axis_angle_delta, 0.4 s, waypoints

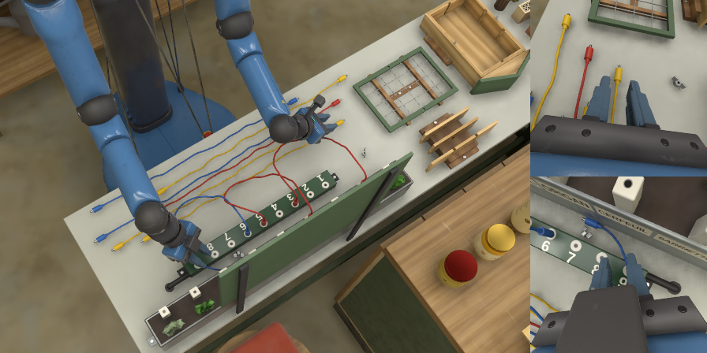R 630 -192 77, 44 30 -85, 56 -83 0, 24. L 485 319 57, 0 76 -64, 100 0 0, 26. Base. Camera 997 -348 1620, -28 25 -93, 56 83 6

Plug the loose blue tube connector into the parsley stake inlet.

right position: 0.3 -0.8 -1.5; rotation: 0.00 0.01 1.00 1.5
base: 0.0 0.0 0.0
